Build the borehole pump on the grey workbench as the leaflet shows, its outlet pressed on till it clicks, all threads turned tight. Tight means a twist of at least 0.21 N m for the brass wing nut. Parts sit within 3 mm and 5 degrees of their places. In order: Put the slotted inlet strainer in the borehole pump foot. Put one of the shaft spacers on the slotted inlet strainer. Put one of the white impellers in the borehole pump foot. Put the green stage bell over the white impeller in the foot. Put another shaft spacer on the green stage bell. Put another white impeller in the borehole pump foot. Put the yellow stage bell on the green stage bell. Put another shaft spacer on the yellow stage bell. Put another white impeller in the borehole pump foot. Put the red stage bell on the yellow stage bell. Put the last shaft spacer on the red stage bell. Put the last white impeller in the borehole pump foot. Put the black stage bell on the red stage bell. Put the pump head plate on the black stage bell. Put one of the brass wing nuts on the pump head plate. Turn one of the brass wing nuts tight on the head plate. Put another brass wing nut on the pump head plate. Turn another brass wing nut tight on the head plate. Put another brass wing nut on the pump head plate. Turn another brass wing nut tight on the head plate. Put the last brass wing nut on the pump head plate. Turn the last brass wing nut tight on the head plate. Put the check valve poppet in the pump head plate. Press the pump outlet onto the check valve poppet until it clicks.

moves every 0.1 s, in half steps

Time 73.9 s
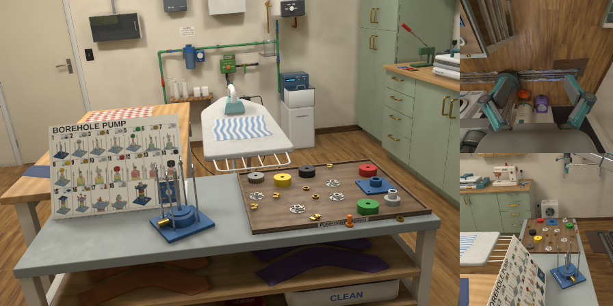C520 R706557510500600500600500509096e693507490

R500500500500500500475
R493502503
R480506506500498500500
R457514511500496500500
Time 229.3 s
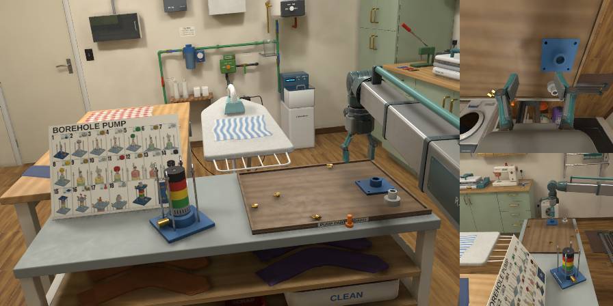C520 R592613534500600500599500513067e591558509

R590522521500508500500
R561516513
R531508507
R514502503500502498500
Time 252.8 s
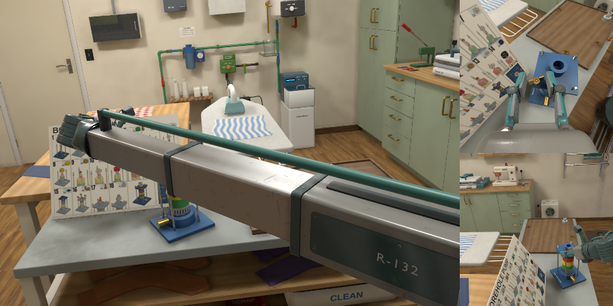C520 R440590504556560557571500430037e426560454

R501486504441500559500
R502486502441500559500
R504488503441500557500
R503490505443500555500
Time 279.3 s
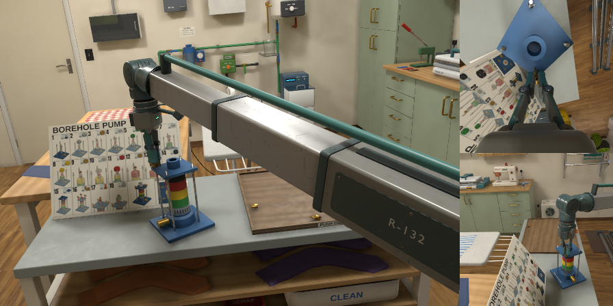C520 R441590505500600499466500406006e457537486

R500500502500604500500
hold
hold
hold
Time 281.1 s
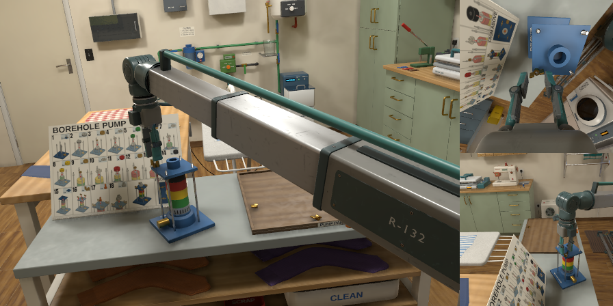C520 R441587505500600500567500426031e457535486

R500500500500352500500
R500500500500352500500
R500500500500352500500
R500500500500354500500
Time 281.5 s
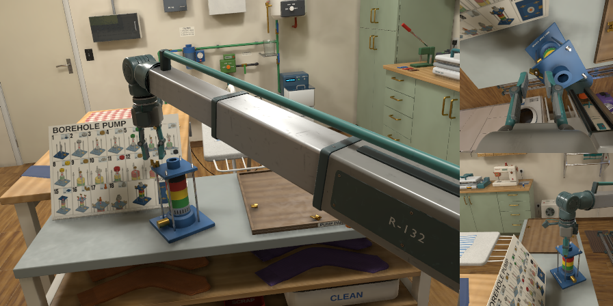C520 R441587505500600500600500502031e457535486

R500500500500354500500
R500500500500352500500
R500500500500352500500
R500500500500352500500
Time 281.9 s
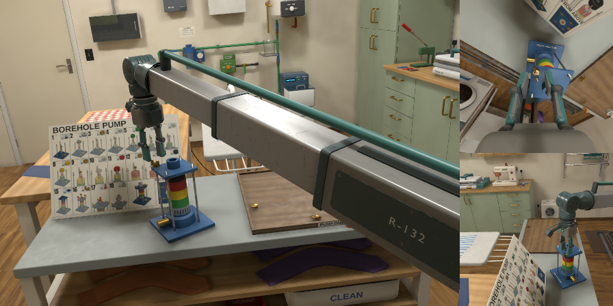C520 R441587505500600500565500576031e457535486

R500500500500352500500
R500500500500352500500
R500500500500352500500
R500500500500352500500
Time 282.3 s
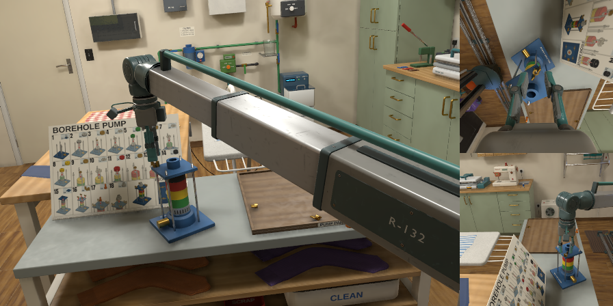C520 R441587505500600500487500599031e457535486

R500500500500352500500
R500500500500354500500
R500500500500354500500
R500500500500352500500
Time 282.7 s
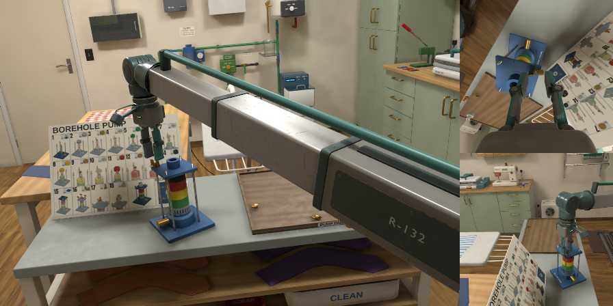C520 R441587505500600500417500556031e457535486

R500500500500352500500
R500500500500356500500
R500502500500378500500
R500504500500404500500
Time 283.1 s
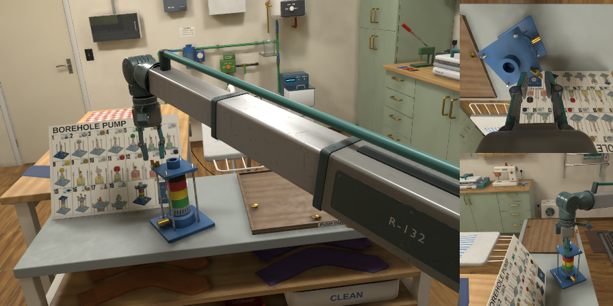C520 R441588505500600500402500479031e457535486

R500510500500442500500
R500516500
R500514500
R500510500500498500500
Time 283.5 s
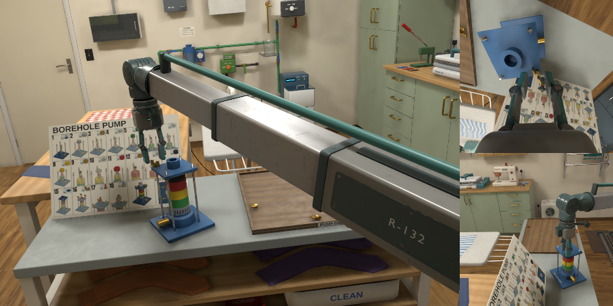C520 R441589505500600500411500455031e456537486

hold
hold
hold
R500500500500522500477
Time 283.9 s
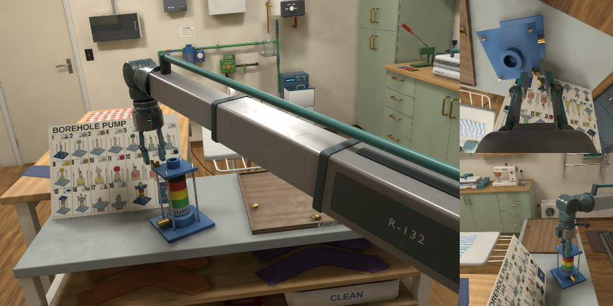C520 R441590505500600500411500455031e456537486

R500500500500548500500
R500500500500586500500
R500500500500616500500
R502500500500636500500
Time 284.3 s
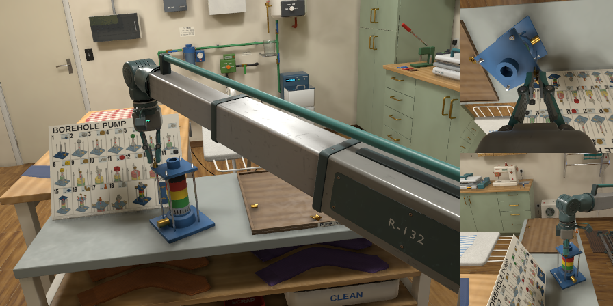C520 R441590505500600500400500502007e456537486

R500500500500644500500
R500500500500648500500
R500500500500648500500
R500500500500648500500
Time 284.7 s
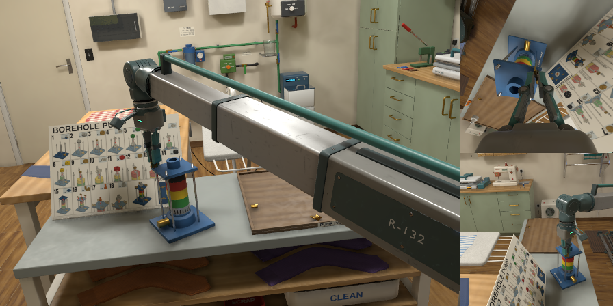C520 R442590505500600500435500576007e457537486

R500500500500648500500
R500500500500648500500
R500498500500642500500
R498498502500616500500
